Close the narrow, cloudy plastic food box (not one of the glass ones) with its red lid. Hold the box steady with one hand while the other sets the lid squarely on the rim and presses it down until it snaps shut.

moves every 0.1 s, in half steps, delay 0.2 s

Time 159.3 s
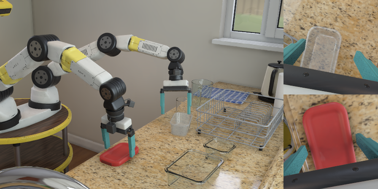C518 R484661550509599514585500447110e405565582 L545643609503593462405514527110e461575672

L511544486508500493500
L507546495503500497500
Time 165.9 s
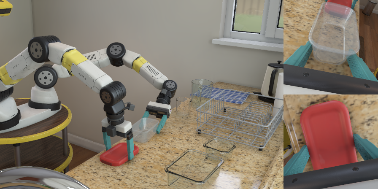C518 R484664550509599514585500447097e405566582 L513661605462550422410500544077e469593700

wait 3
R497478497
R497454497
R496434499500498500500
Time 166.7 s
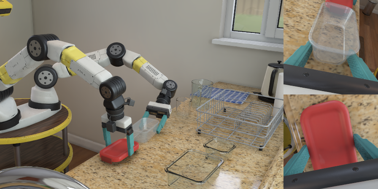C518 R484657550509599514585500447097e404564583 L513661605462550422410500544077e469593700

R517420536502496500500
R528442559502494500500
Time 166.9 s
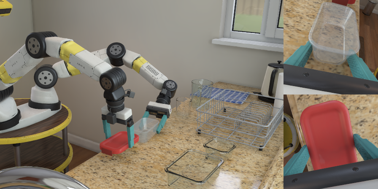C518 R484649550509599514585499448097e403562583 L513661605462550422410500544077e469593700

R537466575500494500500
R542486583500496500500
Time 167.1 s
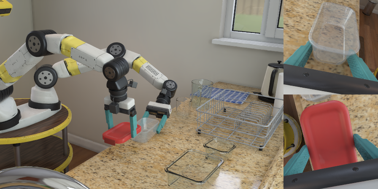C518 R487640555509598515586500449097e403560585 L513661605462550422410500544077e469593700

R543496585500496500500
R543498585500494500500 L496498499
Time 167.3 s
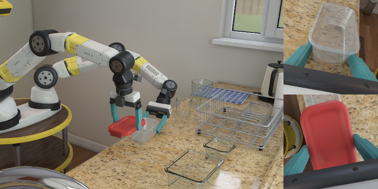C518 R492638564508599515587500451097e405561589 L513661605462550422410500544077e469593700

R543500585500494498500
R540504582500496498500
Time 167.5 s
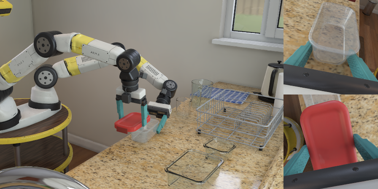C518 R495638571508599515588500452097e408563593 L513661605462550422410500544077e469593700

R537510577500496500500
R530522562
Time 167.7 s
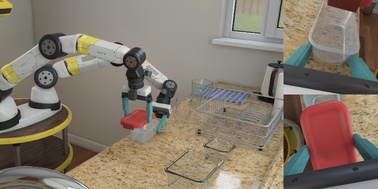C518 R502638583508599515589500455097e411565597 L513661605462550422410500544077e469593700

R521532543
R509532522
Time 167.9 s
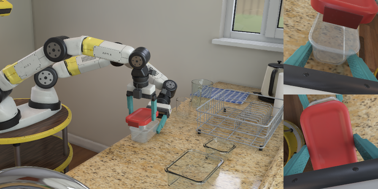C518 R506640591507599515590500456097e415569601 L513661605462550422410500544077e469593700

R501526506
R496514499
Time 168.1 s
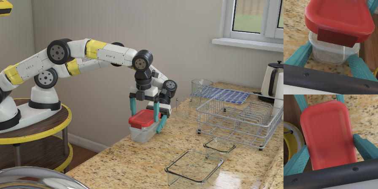C518 R509644595507599515590500456097e417572604 L513661605462550422410500544077e469593700

hold
hold
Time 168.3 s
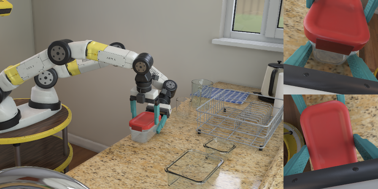C518 R509646595507599515590500456097e418572604 L513661605462550422410500544077e469593700

hold
hold
hold
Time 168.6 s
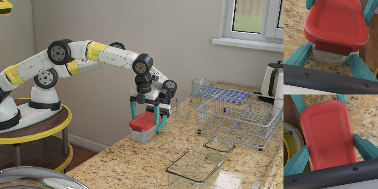C518 R509647595507599515590500456097e418572604 L513661605462550422410500544077e469593700

R494498499
hold
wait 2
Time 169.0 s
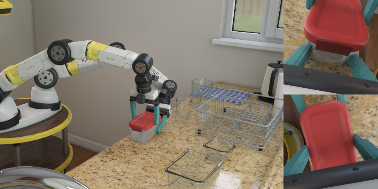C518 R509647595507599515590500456097e417572604 L513661605462550422410500544077e469593700

R494506499
R493512496500498498500
R495512497
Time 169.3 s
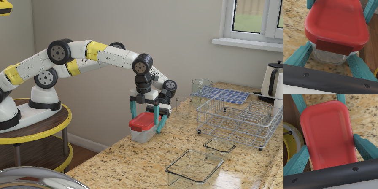C518 R509646595507599515590500456097e417572604 L513661605462550422410500544077e469593700

R496508499
R497506503
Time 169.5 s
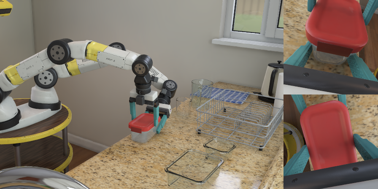C518 R508648595507599515590500457097e417571604 L513661605462550422410500544077e469593700

R499506506
R499508506
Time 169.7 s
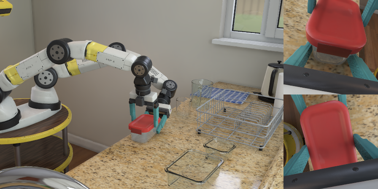C518 R508649595508598515590500457097e417571604 L513661605462550422410500544077e469593700

R499510506
R497514503
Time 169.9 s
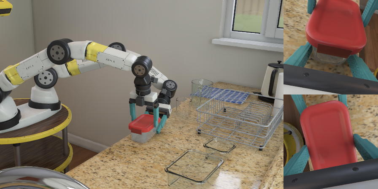C518 R508649595508598516590500457097e417572604 L513661605462550422410500544077e469593700

R498518502
R496524499
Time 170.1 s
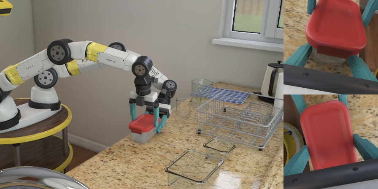C518 R509649595507598516590500457097e417572604 L513661605462550422410500544077e469593700

R496528499
R496526499
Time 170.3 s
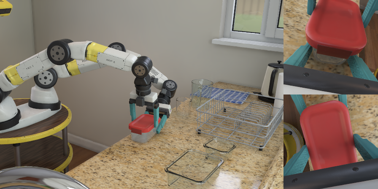C518 R509649595507598516590500457098e417572604 L513661605462550422410500544077e469593700

R496516499
R496516499
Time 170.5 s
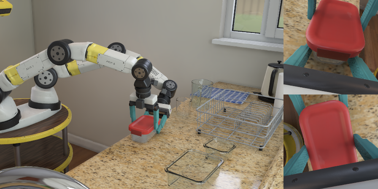C518 R509652595508598516590500457098e417572604 L513661605462550422410500543077e469593700

hold
hold
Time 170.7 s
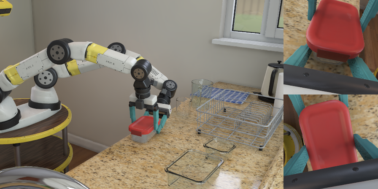C518 R509652595509598515590499457097e417572604 L513661605462550422410500543077e469593700

R496508499
R496504499500500502513 L496498499500500498533
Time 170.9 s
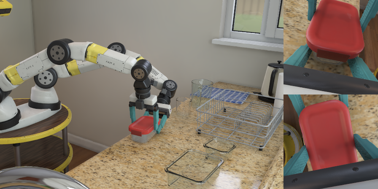C518 R509653595508598516590499457097e417572604 L513661605462550422410500543077e469593700

R496502499
hold
